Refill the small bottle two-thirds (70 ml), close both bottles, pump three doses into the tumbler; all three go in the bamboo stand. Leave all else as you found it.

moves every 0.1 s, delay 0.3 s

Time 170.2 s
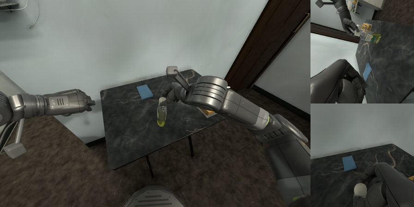C546 R513576333445582516528500596025t515524624i524563626m506565625r490540558l479540553e601575293 L437578319494582557405513471000t521456580i517452625m506456574r490460566l478461560e365547229 E497537

R538468527501515500500e514471496
R545475527501514500500r500501499l500501499
R549482526500512500500
R550487525500510500500
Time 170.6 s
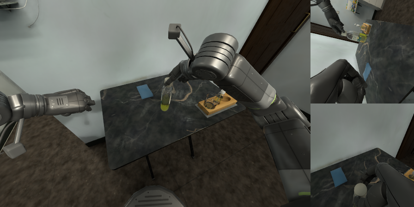C546 R519558343450582528549500587025t515524624i524563626m506565625r490542557l479541552e598560298 L437578319494582557405513471000t521456580i517452625m506456574r490460566l478461560e366547228 E497537

R552490525500509500500
R552493524501509500500
R552494524501508500500e520497485
R552496524501508500500
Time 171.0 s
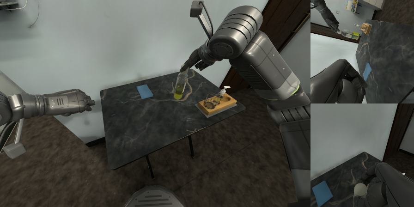C546 R538550355455582536563500578025t515524624i524563626m506565625r490542556l478542551e604555294 L437578319494582557405513471000t521456580i517452625m506456574r490460566l478461560e365547229 E497537

R552496524500508500500
R552498525500509500500
R551498525500509500500
R552499525501509500500
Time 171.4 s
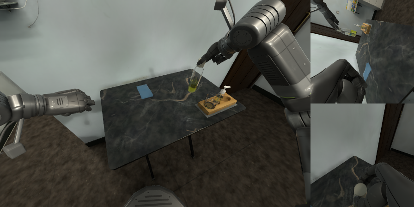C546 R558548365460582541571500571025t515524624i524563626m506565625r490542556l478542551e612554289 L437578319494582557405513471000t521456580i517452625m506456574r490460566l478461560e365547228 E497537

R552499524501510500500
R552500523501510500500
R553501520500511500500
R554503517500512500500
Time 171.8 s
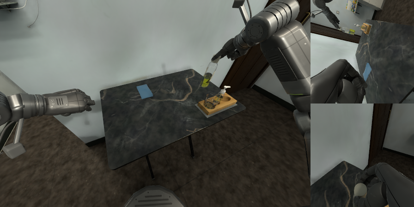C546 R579548375464582545579500562025t515524624i524563626m506565625r490542556l478542551e615554286 L437578319494582557405513471000t521456580i517452625m506456574r490460566l478461560e365547228 E497537

R555507513501514500500
R556513509501515499500
R550522499500517499500
R539533487500518500500e514512484
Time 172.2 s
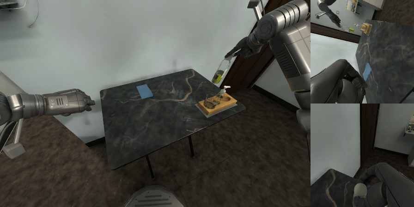C546 R600549384471582549587501550025t515524624i524563626m506565625r490542556l478542551e615554285 L437578319494582557405513471000t521456580i517452625m506456574r490460566l478461560e365547228 E497537

R525540478501518500500
R514542474501517500500
R506538478500513500500
R502531486
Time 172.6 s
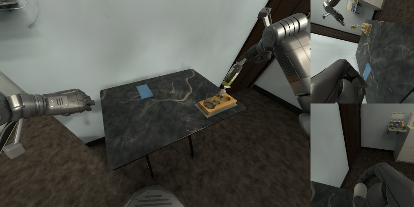C546 R620558384483582554595500530025t515524624i524563626m506565625r490542556l478542551e618557282 L437578319494582557405513471000t521456580i517452625m506456574r490460566l478461560e365547228 E497537

R501519493
R500508497500501500500
hold
hold
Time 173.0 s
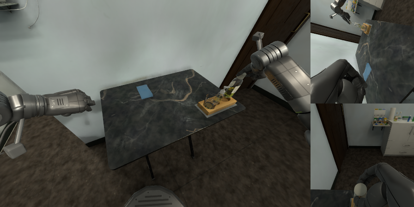C546 R624574377493582557599500512025t515524624i524563626m506565625r490542556l478542551e623564275 L437578319494582557405513471000t521456580i517452625m506456574r490460566l478461560e365547229 E497537

hold
hold
hold
hold
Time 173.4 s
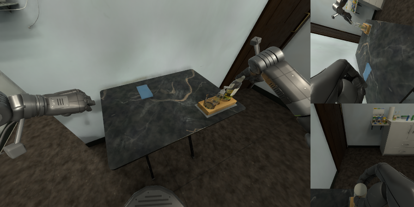C546 R624576376493582557599500511025t515524624i524563626m506565625r490542556l478542551e624565274 L437578319494582557405513471000t521456580i517452625m506456574r490460566l478461560e365547229 E497537

R499497498
hold
hold
R499498499t501520494m500491497r500501500
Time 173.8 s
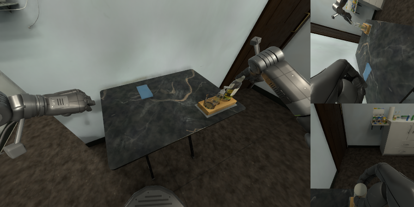C546 R624576376493582557599500512025t515524624i524563626m506565625r490542556l478542551e624565274 L437578319494582557405513471000t521456580i517452625m506456574r490460566l478461560e365547229 E497537

hold
hold
hold
hold
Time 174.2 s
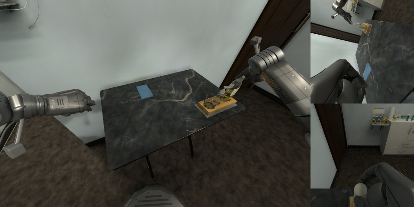C546 R624576376493582557599500512025t515524624i524563626m506565625r490543556l478542551e624565274 L437578319494582557405513471000t521456580i517452625m506456574r490460566l478461560e365547229 E497537

R500498499500499500500
R499499499499497500500
R498499498499497500500
R497499498499497500500
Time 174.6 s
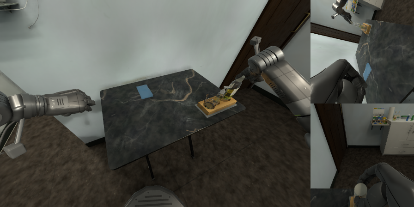C546 R624576376493582557599500512025t514524624i524563626m506565625r490543556l478542551e623565274 L437578319494582557405513471000t521456580i517452625m506456574r490460566l478461560e365547229 E497537

R497499498499497500500
R498499498499496499500
R498499498499496499500t503520495i498489496
R498499498500497500500
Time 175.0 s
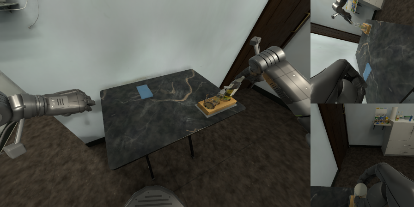C546 R623576376491582556599500515025t514524624i524563626m506565625r490543556l478542551e624565274 L437578319494582557405513471000t521456580i517452625m506456574r490460566l478461560e365547229 E497537

R498500499500497500500
R499502499
R499504499
R499505498
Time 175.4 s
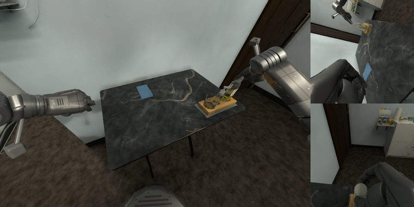C546 R622577376489583554598500520025t514524624i524563625m506565625r490543556l478542551e624565273 L437578319494582557405513471000t521456580i517452625m506456574r490460566l478461560e365547229 E497537

R499504498
R500504499
R500504499
R500505499
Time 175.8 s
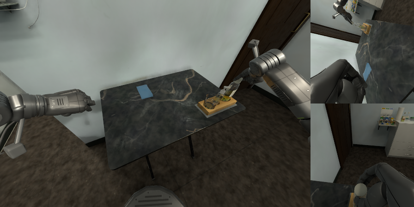C546 R622579376488583554598500522025t514524624i524562625m506565625r490543556l478542551e625565272 L437578319494582557405513471000t521456580i517452625m506456574r490460566l478461560e365547229 E497537

R500504499
R500504499e501499499
R500505499e502498498
R500505499
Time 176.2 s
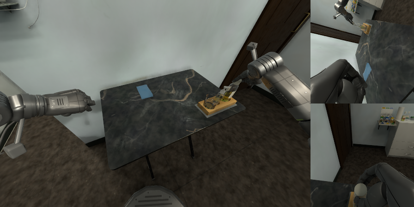C546 R622581375488583554598500522025t514524624i524562625m506565625r490543556l478542551e625566272 L437578319494582557405513471000t521456580i517452625m506456574r490460566l478461560e365547229 E497537

R500503499
hold
hold
Rt503515497i499493498m500493498
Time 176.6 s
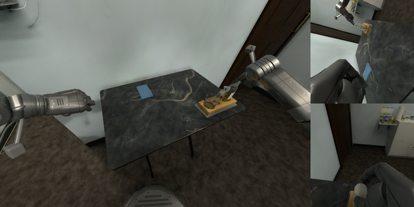C546 R622584376488583554598500522025t514524624i524562625m506565625r490543556l478542551e626566271 L437578319494582557405513471000t521456580i517452625m506456574r490460566l478461560e365547229 E497537

R499499500499501501500t501504499i500498499m500498499
Rt500499500i500501500m500501500
R499498499t499499500i500501500m500502500
Rt499498500i500502500m500502500
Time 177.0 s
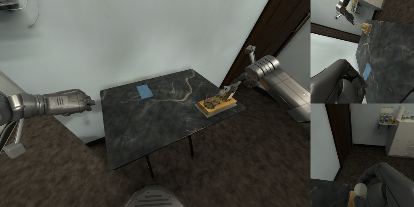C546 R622584376488583554598500522025t515524624i524563625m506565625r490543556l478542551e626566271 L437578319494582557405513471000t521456580i517452625m506456574r490460566l478461560e365547229 E497537

R500497498t499498500i500502500m500502500
R502488492t500494500i499509500m500508500r500499502l500499501
R503477484501498499500t500490500i499514500m500512500r500497503l500498504
R502468473501496499500t501486500i500518500m500516500r500498506l501497504
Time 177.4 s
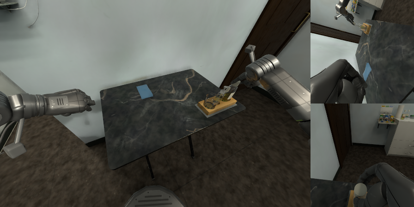C546 R622584376488584553598501521029t515521624i524565625m506567625r490543556l478542551e625566272 L437578319494582557405513471000t521456580i517452625m506456574r490460566l478461560e365547229 E497537

R498467465500493500500t501487500i500516500m500515500r500500505l501499505
R494471458500489500500t500493500i500510500r500500503
R490476453500485500500r500500502l500500503
R487480451500483500500r500500502
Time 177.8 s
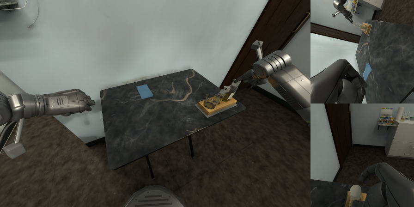C546 R622577370487583554597500523051t515512624i523579626m506579625r490541559l478540554e628563267 L437578319494582557405513471000t521456580i517452625m506456574r490460566l478461560e365547228 E497537

R487481453500483500500r500500502l500500502
R489484461500485500500r500500502
R492488471499489501500
R495493484499494501500r500499501l501500501
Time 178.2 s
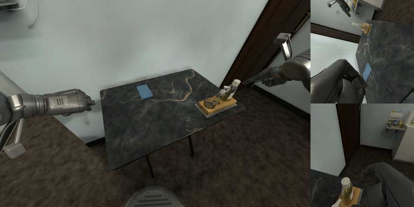C546 R619567353479583551592499539068t515505624i524588626m506588625r490541563l478539558e636558251 L437578319494582557405513471000t521456580i517452625m506456574r490460566l478461560e365547229 E497537

R497497494r500499501
R499499499500499500500
hold
hold
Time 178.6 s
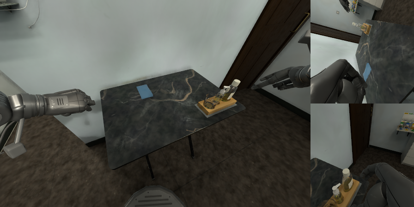C546 R615562341471583547585500553068t515505624i524588626m506588625r490541565l479540559e639551238 L437578319494582557405513471000t521456580i517452625m506456574r490460566l478461560e365547229 E497537

Lt500500502i500497501
Lt499502518i499483504m500499511r500501505l500501501
Lt497519538i500465504m499491531r499498526l501503514
Lt495542541i503456501m498462547r498471551l499490539
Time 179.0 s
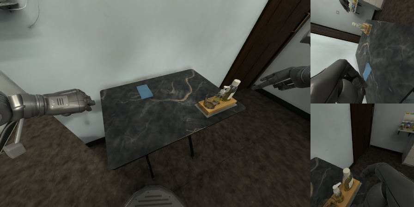C546 R615562340470583547584500554068t515505624i524588626m506588625r490540566l479539560e639551237 L437578319494582557405513471000t521456580i517452625m506456574r490460566l478461560e365547229 E497537

Lt495552526i504461497m498441539r498443550l494457547
Li504474495m499447519r499441529l493437529
Lt499521498i502486497m500474503r499458506l495445505
Lm500489499r500483498l500475496
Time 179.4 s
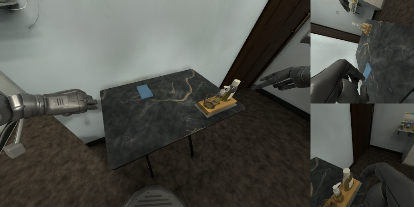C546 R615562341470583547584500554068t515505624i524588626m506588625r490540566l479539560e639551237 L437578319494582557405513471021t518471616i517422629m505448606r489458593l478464576e365547229 E497537

Lr500491498l501491496
Lr500496499l500496498
Lm500499500l500495498
hold
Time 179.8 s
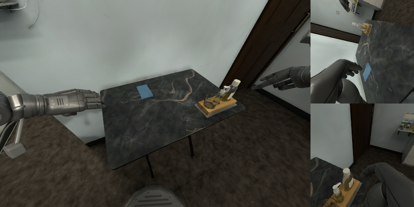C546 R615562341470583547584500554068t515505624i524588626m506588625r490540566l479539560e639551237 L437578319494582557405513471096t515511623i521396625m504397625r488397622l472400605e365547229 E497537

hold
hold
hold
hold
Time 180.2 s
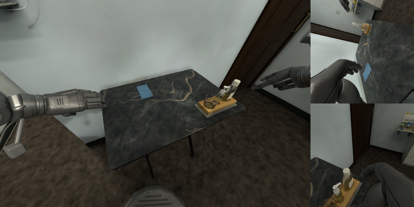C546 R615562341470583547584500554068t515505624i524588626m506588625r490540566l479539560e639551237 L437578319494582557405513471096t515512623i521394624m504394625r488393621l472396603e365547229 E497537

hold
hold
hold
hold
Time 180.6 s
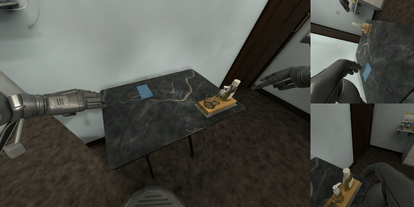C546 R615562341470583547584500554068t515505624i524588626m506588625r490540566l479539560e639551237 L437578319494582557405513471096t515512623i521394624m504394625r488393621l473397603e365547229 E497537

hold
hold
hold
hold
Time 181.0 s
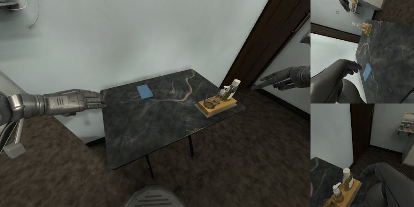C546 R615562341470583547584500554068t515505624i524588626m506588625r490540566l479539560e639551237 L437578319494582557405513471096t515512623i521394624m504394625r488393621l473397603e365547229 E497537

hold
hold
hold
hold
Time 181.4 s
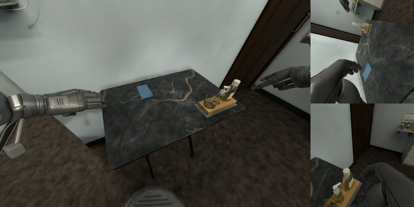C546 R615562341470583547584500554068t515505624i524588626m506588625r490540566l479539560e639551237 L437578319494582557405513471096t515512623i521394624m504394625r488393621l473397603e365547229 E497537

done
